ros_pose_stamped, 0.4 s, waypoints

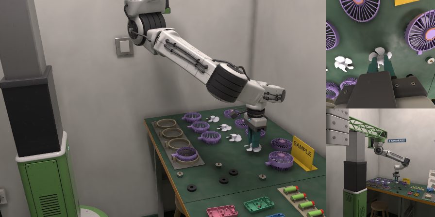R 727 -94 52, 0 0 -100, 0 -100 0, 21. Base. Camera 129 -1095 672, 20 90 -38, 97 -24 -4
pose: {position: {x: 0.7272, y: -0.0944, z: 0.0518}, orientation: {x: 1.000, y: -0.002, z: 0.002, w: 0.000}}
gripper: {position: 0.0206}
base: {forward: 0.0000, left: 0.0000, turn_left: 0.000}

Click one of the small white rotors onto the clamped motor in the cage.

pose: {position: {x: 0.5698, y: -0.0741, z: 0.0824}, orientation: {x: 1.000, y: -0.002, z: 0.001, w: 0.001}}
gripper: {position: 0.0093}
base: {forward: 0.0001, left: 0.0000, turn_left: 0.000}
